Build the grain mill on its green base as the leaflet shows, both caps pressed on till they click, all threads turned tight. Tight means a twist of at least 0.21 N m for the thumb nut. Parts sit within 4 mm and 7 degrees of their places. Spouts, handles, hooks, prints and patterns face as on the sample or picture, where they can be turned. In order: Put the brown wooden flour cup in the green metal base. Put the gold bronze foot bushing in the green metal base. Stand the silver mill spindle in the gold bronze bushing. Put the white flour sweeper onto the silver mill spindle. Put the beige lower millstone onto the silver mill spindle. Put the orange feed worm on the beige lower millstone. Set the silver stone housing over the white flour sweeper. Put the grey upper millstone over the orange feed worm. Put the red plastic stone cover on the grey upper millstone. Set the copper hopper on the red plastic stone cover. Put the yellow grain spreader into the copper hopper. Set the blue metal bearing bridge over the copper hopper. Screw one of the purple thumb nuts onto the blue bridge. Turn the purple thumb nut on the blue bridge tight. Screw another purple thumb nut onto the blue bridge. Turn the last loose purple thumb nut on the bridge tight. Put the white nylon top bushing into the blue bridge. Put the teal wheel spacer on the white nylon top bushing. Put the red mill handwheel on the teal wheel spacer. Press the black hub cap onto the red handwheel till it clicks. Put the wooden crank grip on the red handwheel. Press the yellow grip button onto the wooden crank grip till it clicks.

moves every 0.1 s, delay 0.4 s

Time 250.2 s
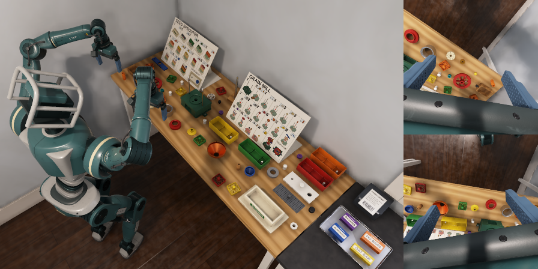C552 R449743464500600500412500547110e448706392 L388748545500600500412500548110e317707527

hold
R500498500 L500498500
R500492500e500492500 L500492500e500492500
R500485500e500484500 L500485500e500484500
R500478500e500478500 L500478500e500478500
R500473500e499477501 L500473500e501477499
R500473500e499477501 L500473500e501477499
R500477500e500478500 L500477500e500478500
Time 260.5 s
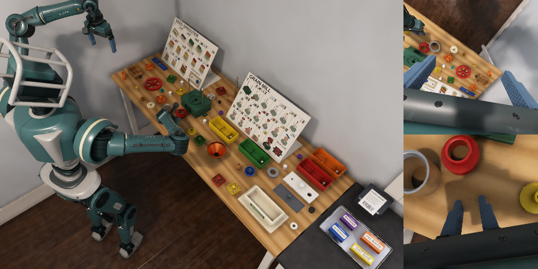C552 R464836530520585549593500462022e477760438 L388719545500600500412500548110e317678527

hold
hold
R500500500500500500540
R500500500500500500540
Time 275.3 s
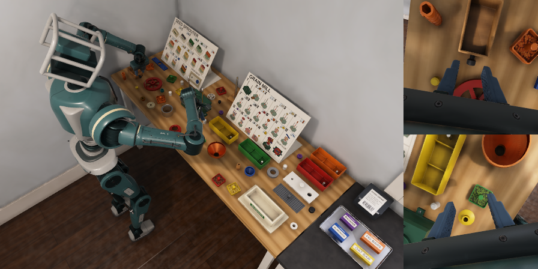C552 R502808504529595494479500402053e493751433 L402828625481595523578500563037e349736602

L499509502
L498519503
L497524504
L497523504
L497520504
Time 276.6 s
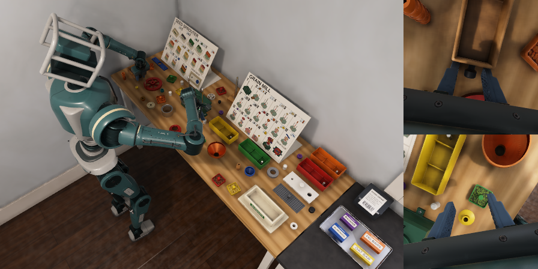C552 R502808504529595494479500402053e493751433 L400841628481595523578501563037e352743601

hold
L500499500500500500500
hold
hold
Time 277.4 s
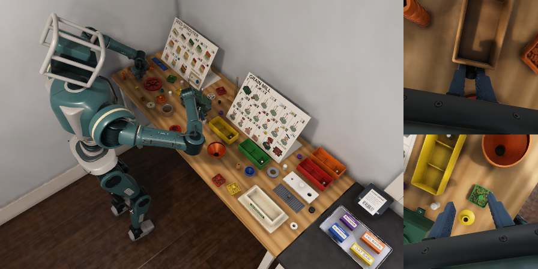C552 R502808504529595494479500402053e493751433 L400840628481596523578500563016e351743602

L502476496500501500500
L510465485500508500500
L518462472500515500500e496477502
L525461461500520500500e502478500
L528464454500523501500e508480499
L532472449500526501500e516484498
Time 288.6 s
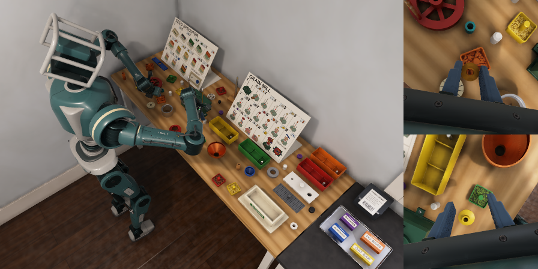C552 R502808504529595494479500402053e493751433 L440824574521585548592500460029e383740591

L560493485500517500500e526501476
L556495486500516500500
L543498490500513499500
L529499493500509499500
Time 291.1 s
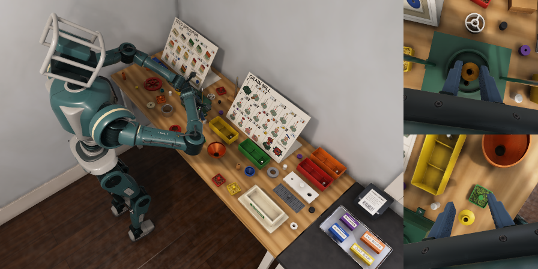C552 R502808504529595494479500402053e493751433 L493821565541585533562500422029e406745570

L500505499
L500506500
L500506500
L500507500
hold
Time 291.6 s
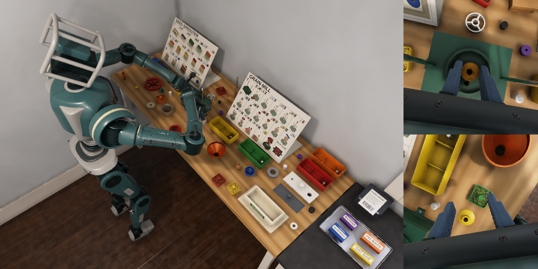C552 R502808504529595494479500402053e493751433 L493822565541585533562500422029e406746570

hold
hold
L500508500
L500511500
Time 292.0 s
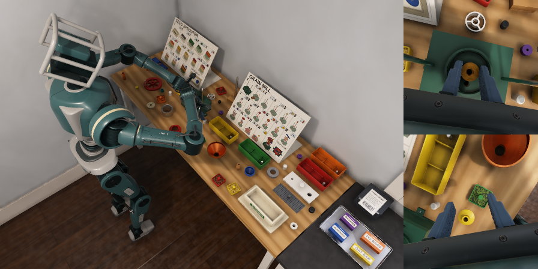C552 R502808504529595494479500402053e493751433 L494823565541585533562500422029e406746570

L499513500
L499514500
L500513500
hold
L500511500
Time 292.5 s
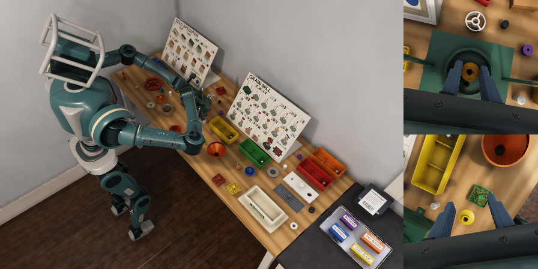C552 R502808504530595494479500402053e493751433 L494824565542585533562500422029e406747569

hold
L500510500
L500506500
L500502500499500501511
hold
L501501499
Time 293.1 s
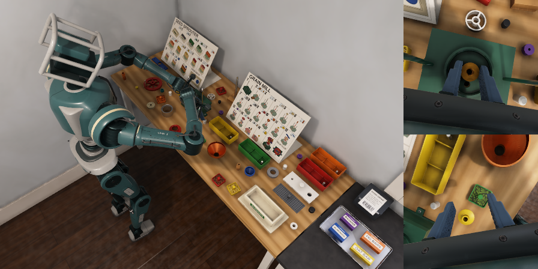C552 R502808504530595494479500402053e493751433 L494825565542585533562500422028e406748569

hold
L500501499
hold
hold
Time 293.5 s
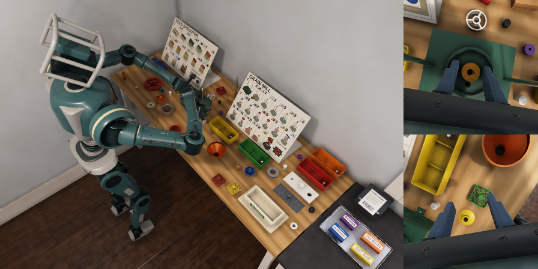C552 R502808504529595494479500402053e493751433 L493825566541585533562500422039e406747570

R502496511500500501482 L496490499
R505490525 L488480499
R509482543501500502500 L469475500e482475527
R511478554501500503500 L449480499e471472535
R512474561501500504500 L437482500
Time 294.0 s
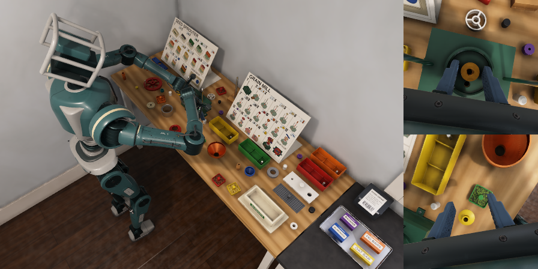C552 R502808504529595494479500402053e493751433 L494825565541585533562500422039e406747570

R512474562501500504500 L435483502
R512475560501500503500 L436485510
R512477556501501503500 L439487519e449485530
R509481546501501502500 L445491531e446486526
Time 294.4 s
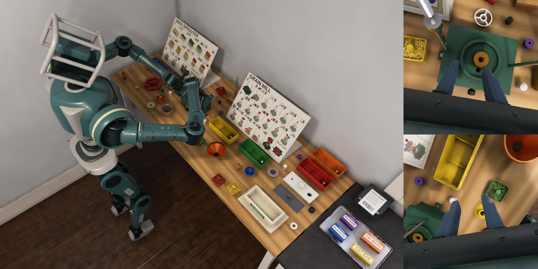C552 R505802519526596495479500402035e492749447 L482817565541585533562500422039e399739579

R506486533501500501500 L452494538e443490522
R504492517 L464497535e453493515
R503498506 L476499527500500501500
L489500515
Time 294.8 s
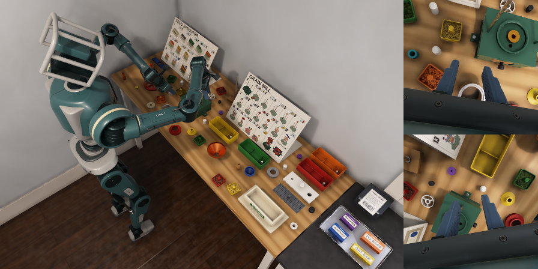C552 R511790546519598495478500403035e482741478 L453809570542585532562499422039e374730596

L497500506
L500500501
hold
hold
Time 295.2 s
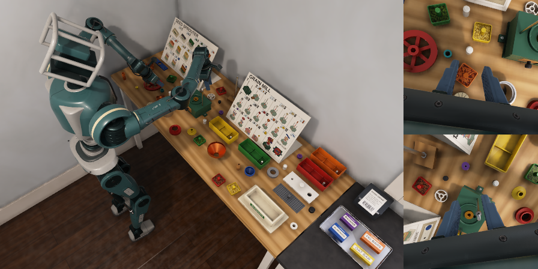C552 R512787553519598496478500402035e478739484 L439808583541585532562500422039e359728601

B506500500
B519500499
B535499498
B549499497
B558499496
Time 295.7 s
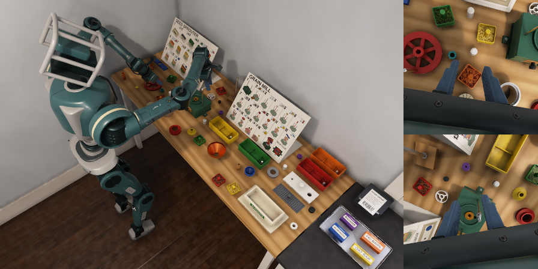C552 R512788553519598496478500402035e478739484 L439808584541585532562500422039e359728601

B562499496
B561499496
B557500497
B548500497
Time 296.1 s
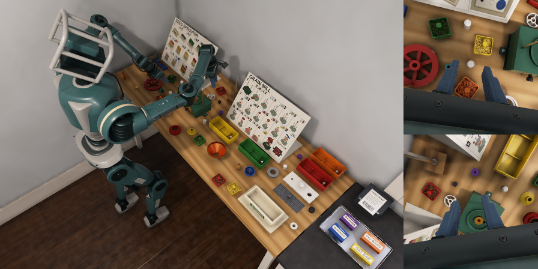C552 R522787560519598496478501403035e488739491 L449808591542585532562500421039e369728608

B535500498
R498498499 B520499498
hold
hold
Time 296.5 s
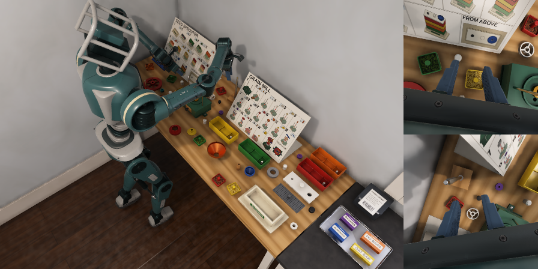C552 R543788574519598496476500403035e508739506 L471808606542585532561500421039e390728624

hold
hold
hold
hold
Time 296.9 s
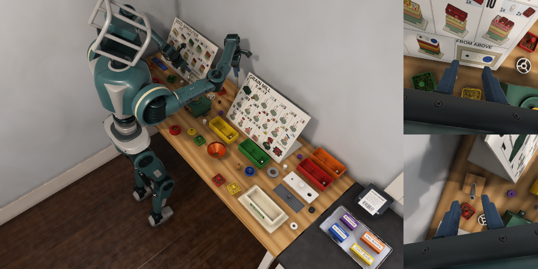C552 R551788579519598496476500403035e516739511 L479808612542585532560500420039e399728630

hold
R500510500500499500500
R501521500500498500500
R503528500
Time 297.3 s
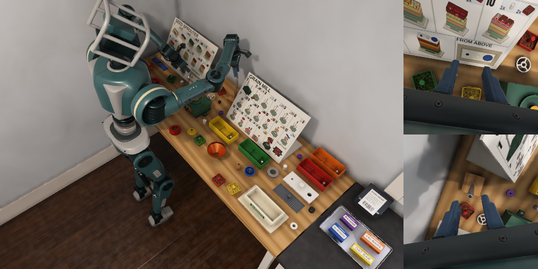C552 R551788579519598496476500403035e516739511 L479808612542585532560500420039e399728630

R505527499
R505522499
R503516499
R502508500
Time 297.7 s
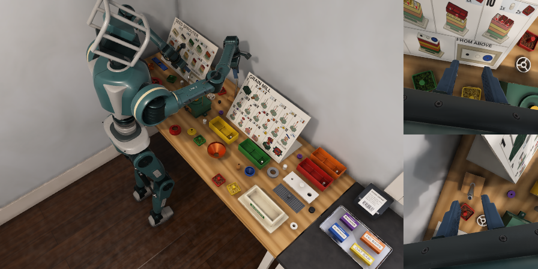C552 R551792579519598496477500403035e516741511 L479808612542585532560500420039e399728630

R500503500
hold
R500500500500500500464
hold
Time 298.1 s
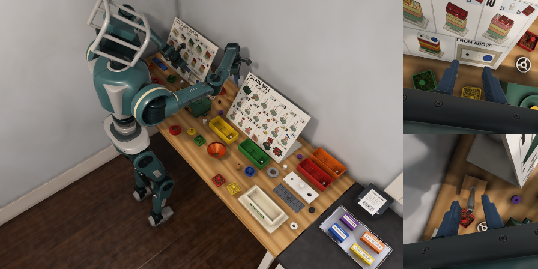C552 R553801579519598496477500403035e515745512 L479808612542585532560500420039e399728630

hold
hold
hold
hold
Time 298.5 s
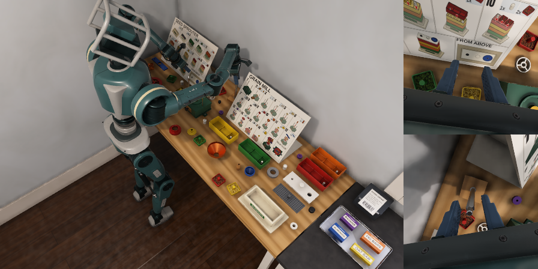C552 R553802579519598496477500403035e515745511 L479808612542585532560500420039e399728630

hold
hold
R500489500
R498477500500499500500
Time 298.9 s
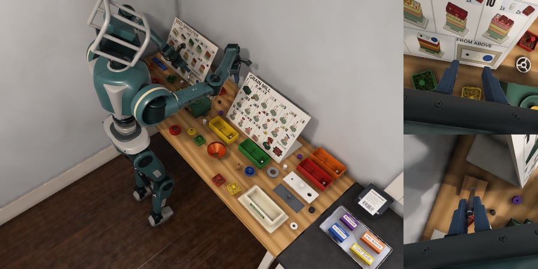C552 R553802579519598496478500403011e515745512 L479808612542585532560500420039e399728630

R486471497500494500500
R470474493500488500500
R455479487500482500500
R445482485500479500500
R439484484499476501500
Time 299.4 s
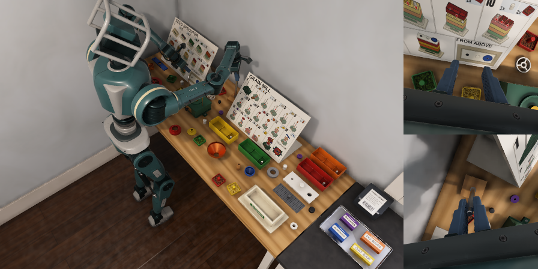C552 R552796579519598496479501402010e515743511 L479808612542585532560500420039e399728630

R437485484499475501500
R437486483499475500500
R436487483500475500500
R437490483500475501500
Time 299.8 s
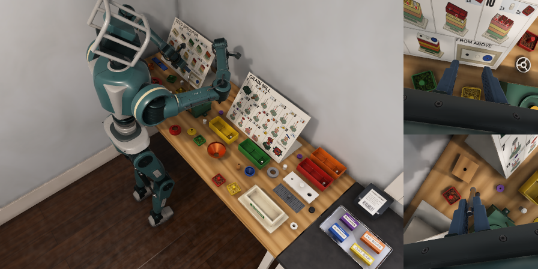C552 R533787574521598502505501400010e522742500 L479808612542585532560500420039e399728630

R439493485500476501500e500491502
R451496488499481500500e499488505
R465498491499486500500e498493506
R482500495e499499503
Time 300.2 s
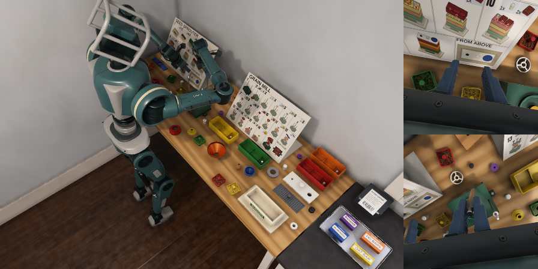C552 R504782566519598509544500410010e525741494 L479808612542585532560500420039e399728630

R493501498500497500500e499499502
hold
hold
hold
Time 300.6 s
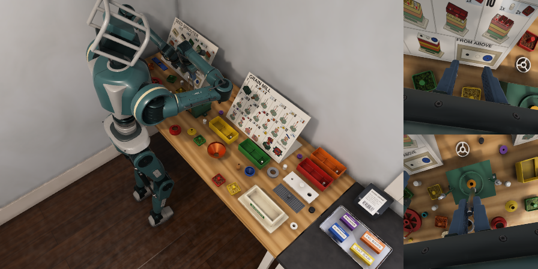C552 R489781562517598512561499421010e524738496 L479808612542585532560500420039e399728630

hold
R507500505500495501500
R512501509500490501500
R512503509501491501500
R507505506501494500500
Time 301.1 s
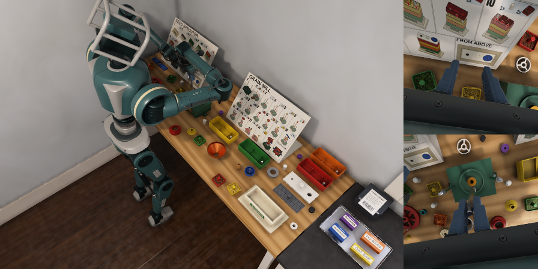C552 R489781562517598512562499422010e524738496 L479808612542585532560500420039e399728630

R503507503
R501507501
hold
hold
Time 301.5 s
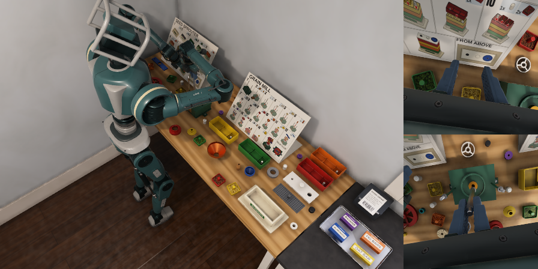C552 R492782565514598514569500428010e525738495 L479808612542585532560500420039e399728630

hold
hold
R500500500
R500501499
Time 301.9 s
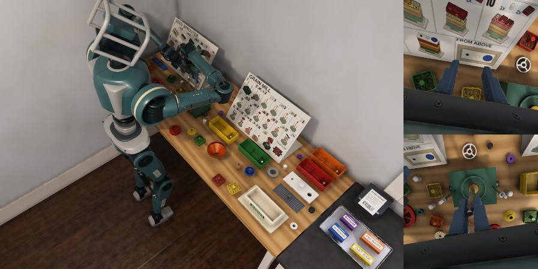C552 R493784566514598515571501430010e525740494 L479808612542585532560500420039e399728630

R500502499
R500503499
R500504500
R500504500
R500504500
R500503500
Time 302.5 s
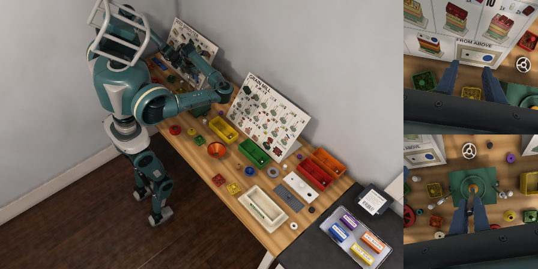C552 R493785565514598515571501429010e525740494 L479808612542585532560500420039e399728630

R500503500
hold
hold
hold
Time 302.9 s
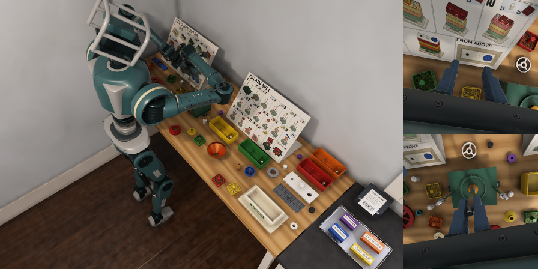C552 R493787565514598515571501430010e525741494 L479808612542585532560500420039e399728630

R499503500
R499506500
R500505500
R500502500500499500517
hold
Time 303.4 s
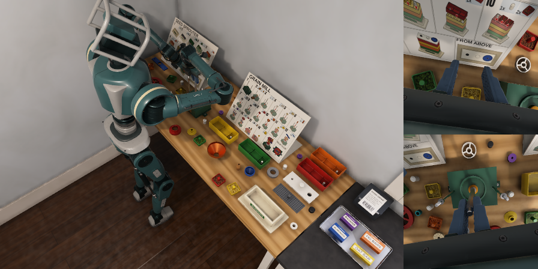C552 R493787565514598515571501429010e525742494 L479808612542585532560500420039e399728630

hold
hold
hold
hold
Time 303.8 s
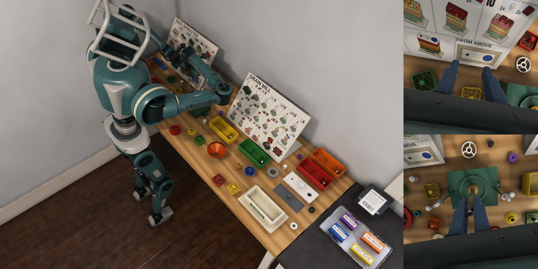C552 R493789565514598515571500430015e525742494 L479808612542585532560500420039e399728630

hold
hold
hold
hold
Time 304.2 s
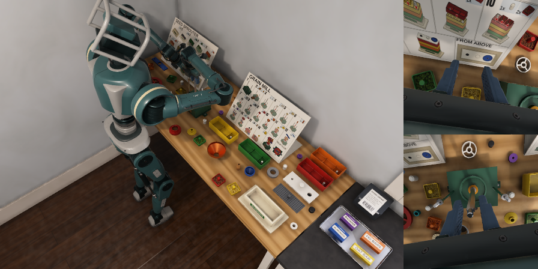C552 R493789565514598515571500430027e525742494 L479808612542585532560500420039e399728630

hold
hold
R500489500
R500477500500500500532
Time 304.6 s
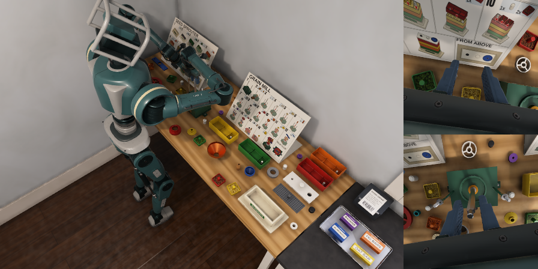C552 R493789565514598515571500430027e525742494 L479808612542585532560500420039e399728630

R503468501501497500500
R508468503502493499500
R518478506506483497500
R526491509510473495500
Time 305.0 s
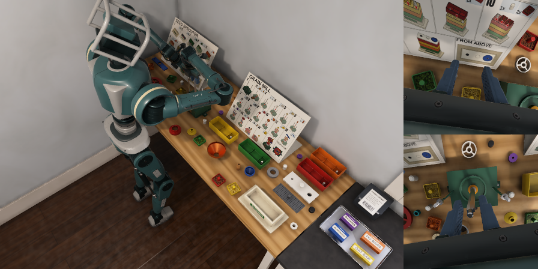C552 R493786565514598515571500430028e525740494 L479808612542585532560500420039e399728630

R530500511512468494500
R529506511512467494500
R528518511512467496500
R526532510513468499500
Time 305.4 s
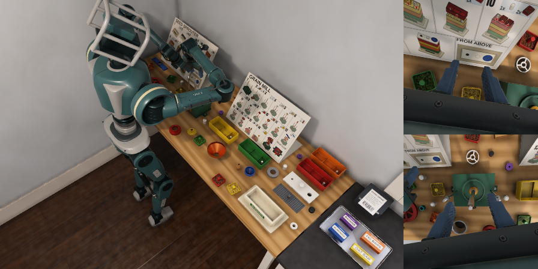C552 R497776567514597521579502439059e526736492 L479808612542585532560500420039e399728630

R522546509513469501500
R518555507512470502500
R516559506511470503500
R516558506512471503500
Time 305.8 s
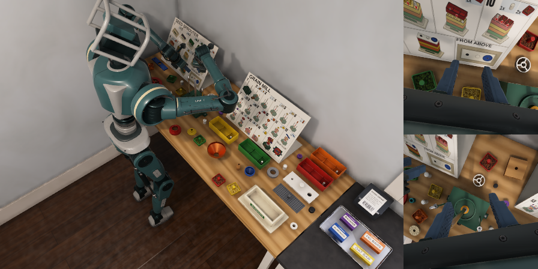C552 R509779571506591542598502481059e529741478 L479808612542585532560500420039e399728630

R515556505512472503500
R514554504511473502500
R511544503509478501500
R507531502506485501500
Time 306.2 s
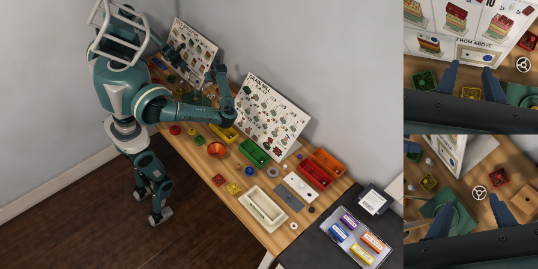C552 R517800574482582554597505525059e528755470 L479808612542585532560500420039e399728630

R504515501504492500500
hold
R501500500
hold
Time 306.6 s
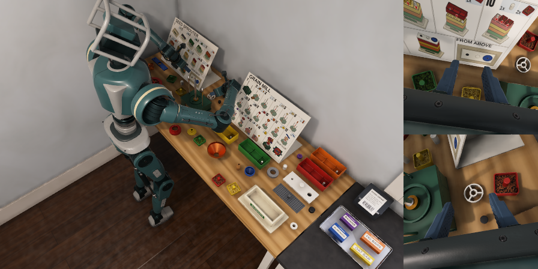C552 R523823576456571555579502561059e521770478 L479808612542585532560500420039e399728630

R500501501
R496506504
R492513509
R488519514
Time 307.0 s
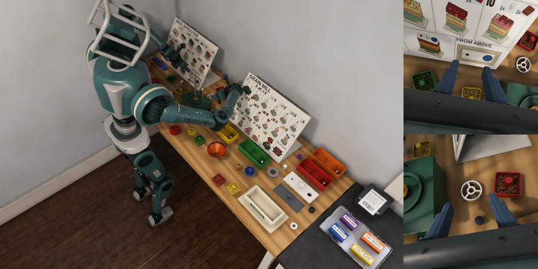C552 R524825577454570555577500564059e520771479 L479808612542585532560500420039e399728630

R485522517
R487520515
R490515511
R493511508
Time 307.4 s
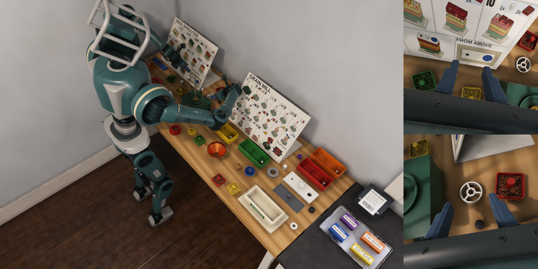C552 R522829579454570555577500564059e519772481 L479808612542585532560500420039e399728630

R494509506
R496506504
hold
hold
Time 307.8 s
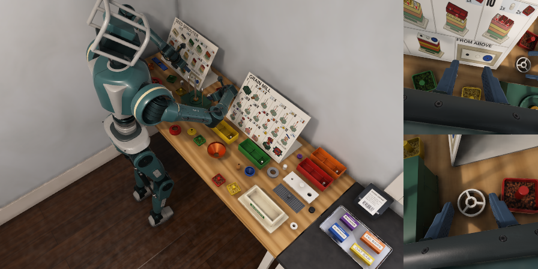C552 R517836585454570555577500564059e515776488 L479808612542585532560500420039e399728630

R500500500499500500460
R500500500499500500460
R500500501500500500460
R500500500500500500490
